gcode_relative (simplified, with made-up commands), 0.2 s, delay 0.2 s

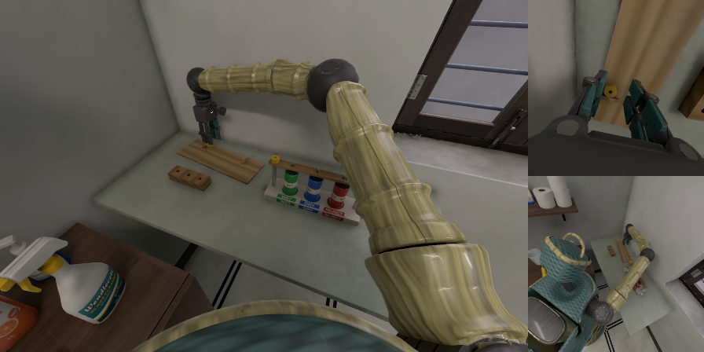R 927 25 971, -1 0 -100, -74 67 1, 39. Base. Head -13 44. Camera 131 -19 1464, 70 -17 -69, -23 -97 0

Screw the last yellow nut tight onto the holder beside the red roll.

G91 G1 X0.3 Y0.3 Z-0.2
